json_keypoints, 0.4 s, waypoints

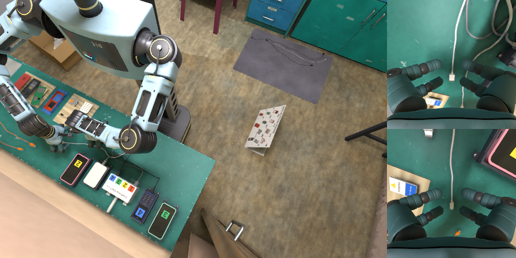R 416 -190 842, 1 0 -100, 95 31 1, 28, tips 19 -22 109, 19 22 109, -19 22 109, -19 -22 109. L 334 -43 841, 0 0 -100, 97 26 0, 28, tips 19 22 109, 19 -22 109, -19 -23 109, -19 23 109. Base. Camera 424 477 1774, -30 -13 -95, -38 93 -1
{"right": {"points": [415.4, -190.4, 961.7, 393.4, -197.6, 841.6, 438.6, -182.8, 841.9], "thumb": [18.6, -21.6, 109.2], "index": [18.6, 22.2, 109.4], "middle": [-18.6, 21.7, 108.7], "ring": [-18.6, -22.1, 109.1]}, "left": {"points": [334.3, -42.6, 960.9, 357.2, -36.6, 840.9, 310.5, -48.9, 841.0], "thumb": [18.6, 22.2, 109.0], "index": [18.6, -22.3, 108.8], "middle": [-18.6, -22.6, 109.0], "ring": [-18.6, 22.6, 109.0]}, "base": [0.0, 0.0, 0.000]}

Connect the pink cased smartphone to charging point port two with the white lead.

{"right": {"points": [418.7, -199.7, 941.7, 402.3, -205.3, 821.6, 437.3, -193.6, 821.9], "thumb": [18.6, -16.6, 109.2], "index": [18.6, 17.2, 109.4], "middle": [-18.6, 16.7, 108.7], "ring": [-18.6, -17.1, 109.1]}, "left": {"points": [336.4, -50.1, 948.9, 355.1, -45.2, 829.0, 318.6, -55.1, 828.9], "thumb": [18.5, 17.2, 109.0], "index": [18.6, -17.3, 108.8], "middle": [-18.6, -17.6, 109.0], "ring": [-18.6, 17.6, 109.0]}, "base": [0.4, 0.0, -0.001]}
